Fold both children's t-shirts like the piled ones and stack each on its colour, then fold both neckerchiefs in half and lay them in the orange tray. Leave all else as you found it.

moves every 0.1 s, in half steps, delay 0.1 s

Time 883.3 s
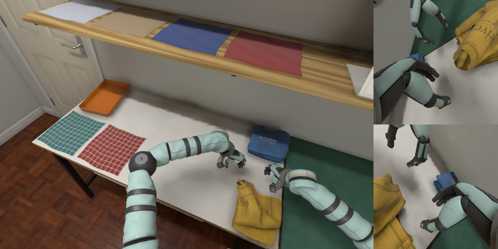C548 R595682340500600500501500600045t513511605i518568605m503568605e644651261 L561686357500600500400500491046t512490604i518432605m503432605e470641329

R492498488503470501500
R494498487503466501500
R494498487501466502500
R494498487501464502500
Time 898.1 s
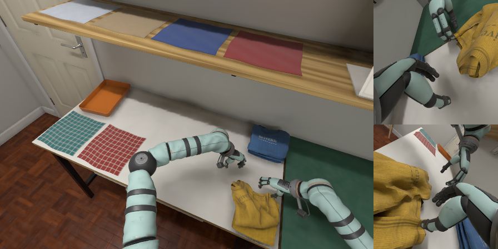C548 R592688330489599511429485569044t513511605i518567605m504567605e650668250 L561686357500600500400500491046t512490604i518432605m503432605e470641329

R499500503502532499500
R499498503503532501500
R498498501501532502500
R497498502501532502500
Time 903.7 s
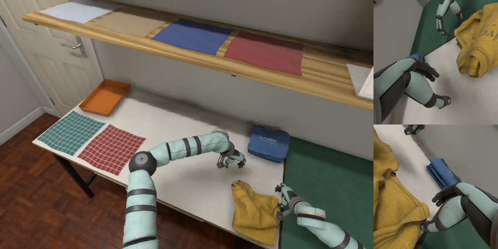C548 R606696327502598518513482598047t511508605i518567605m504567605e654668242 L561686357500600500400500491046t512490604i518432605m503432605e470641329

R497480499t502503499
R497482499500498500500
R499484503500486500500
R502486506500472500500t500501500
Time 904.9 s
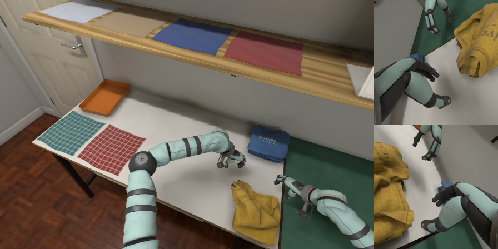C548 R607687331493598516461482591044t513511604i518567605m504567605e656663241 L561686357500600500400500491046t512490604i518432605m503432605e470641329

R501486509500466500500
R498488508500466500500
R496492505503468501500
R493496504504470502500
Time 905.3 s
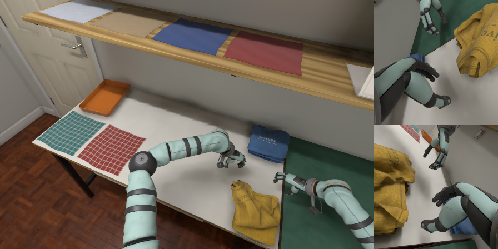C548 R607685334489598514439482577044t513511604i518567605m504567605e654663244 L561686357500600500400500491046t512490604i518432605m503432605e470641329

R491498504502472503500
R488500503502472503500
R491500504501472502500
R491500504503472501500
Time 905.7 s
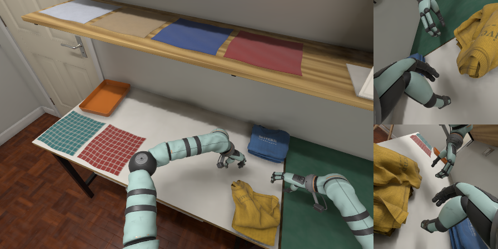C548 R605686335483598513424479562044t513511604i518567605m504567605e652665248 L561686357500600500400500491046t512490604i518432605m503432605e470641329

R489500505504472502500
R491500504502472503500
R489498502502472503500
R489498502501474502500
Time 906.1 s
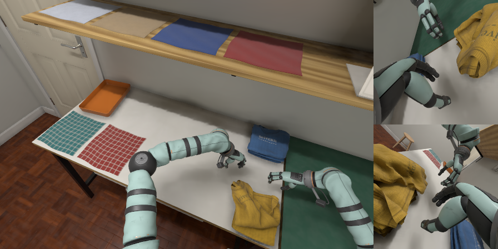C548 R603686336479597510413476543044t513511604i518567605m504567605e647666254 L561686357500600500400500491046t512490604i518432605m503432605e470641329

R494498502500484500500
hold
hold
hold
R493496500497512495500t500496500i500504500m500504500 L494496502
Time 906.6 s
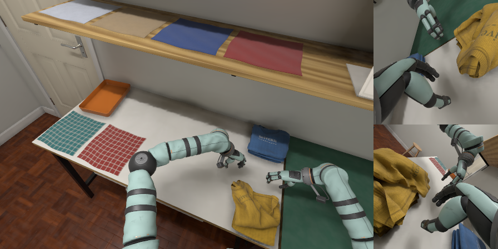C548 R602686337477597508409476534044t513511604i518567605m504567605e644666258 L561686357500600500400500491046t512490604i518432605m503432605e470641329

R484494505492522491500 L488496508500502500500
R483492506490526488500t500497500 L488496510500504500500
R483490506490528488500 L488496510
R484490505491528489500 L488496508500502500500
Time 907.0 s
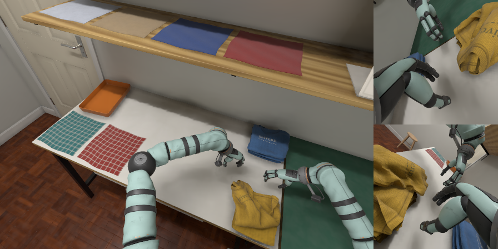C548 R600686338484599506413483547051t512508604i518571605m504571605e645664258 L559685359500600500400500492046t512490604i518432605m503432605e469641328

R484490505491526489500 L488496508
R484492505490526488500 L489496509500502500500
R483492506490526488500 L488496510500504500500
R483492506491526489500 L487496509
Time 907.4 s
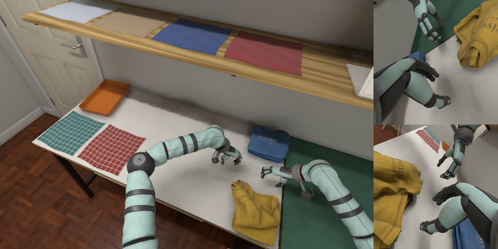C548 R596684340495600499426497567051t512508604i518571605m504571605e644656261 L556685361500600500400500494046t512490604i518432605m503432605e468642328

R483492506491526489500 L488496510502502499500
R484492505490526488500 L489496509
R484492505490526488500 L488496508500502500500
R484490505490526488500 L488496508501504502500
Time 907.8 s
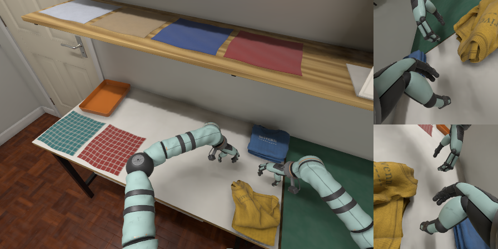C548 R593683341502600492439507579051t512508604i518571605m504571605e641652264 L554685364500600500400500496046t512490604i518432605m503432605e467643328

R484492505490526488500 L489496509
R479500504487528492500
R476506504485528495500 L497496499500500500500
R475508502483528497500
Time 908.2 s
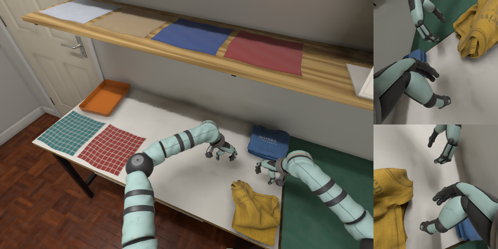C548 R589683343508598482458520589051t512508604i518571605m504571605e636646269 L552685366500600500400500497046t512490604i518432605m503432605e467643328

R477508501483528497500 L501498497
R478506503483528497500
R476508504483528497500
R475508502483528497500
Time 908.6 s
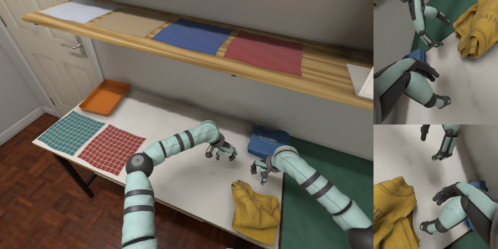C548 R584685343505594467479533592051t512508604i518571605m504571605e628642274 L552685366500600500400500497046t512490604i518432605m503432605e467643328

R477508501483528497500
R477508501483528497500
R479508501483526497500
R487512499489516498500
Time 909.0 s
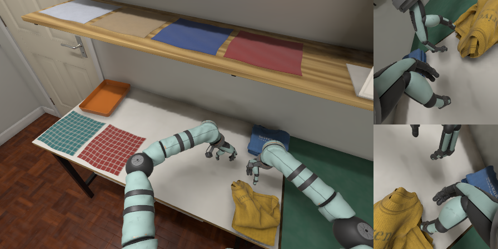C548 R578688344498589454500546589051t512508604i518571605m504571605e618640279 L552685366500600500400500497046t512490604i518432605m503432605e467643328

R495516496
R499518496
R501518494
R499518496
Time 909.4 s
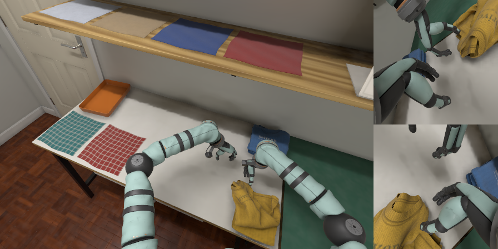C548 R576692344496586450507550586051t512508604i518571605m504571605e614641281 L552685366500600500400500497046t512490604i518432605m503432605e467643328

R499518496
R499518496
R501518497
R499518496
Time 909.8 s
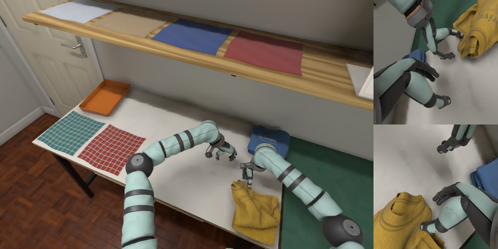C548 R576697344496587450507550586051t512508604i518571605m504571605e615644281 L552685366500600500400500497046t512490604i518432605m503432605e467643328

R499516496
R501508497
hold
hold
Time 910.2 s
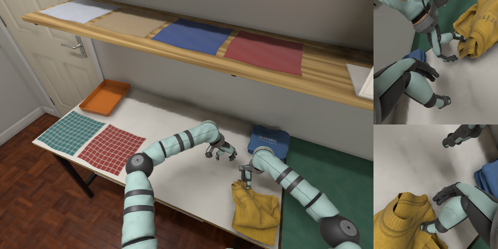C548 R576700344496587450507550586051t512507604i518571605m504571605e614646281 L552685366500600500400500497046t512490604i518432605m503432605e467643328

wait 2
Rt501500500
R501496494 L501496494
hold
R502498496
L501496497
hold
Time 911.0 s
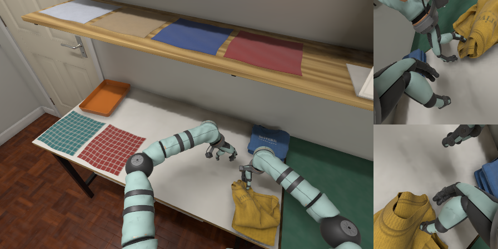C548 R576700344496587450507550586052t513507604i518571605m504571605e615646281 L552685366500600500400500497046t512490604i518432605m503432605e467643328

hold
R501494494t500504500i500497500m500497500
R500494493t500506500i500495500m500495500
R500494493i500495500m500495500
R500494493t499505500i500495500m500495500 L501496497
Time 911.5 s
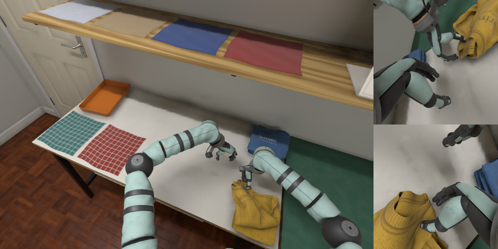C548 R576700343496587450507550586045t513511604i518568605m504568605e615646281 L552685366500600500400500497046t512490604i518432605m503432605e467643328

R500492493t500504500i500495500m500495500
R500492493t500504500i500495500m500495500
R500494493t500504500i500495500m500495500
R502494492t500504500i500495500m500495500
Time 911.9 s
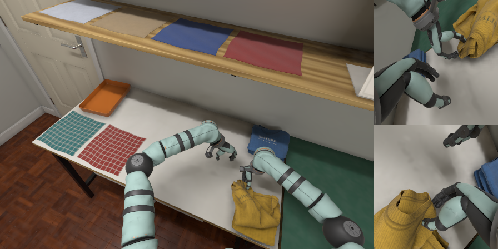C548 R576699342496587450507550586034t513515604i518562605m504562605e616645280 L552685366500600500400500497046t512490604i518432605m503432605e467643328

R502494492t500504500i500495500m500495500
R500494493t500504500i500495500m500495500
R500494493t500504500i500495500m500494500
R500494493t500504500i500495500m500494500
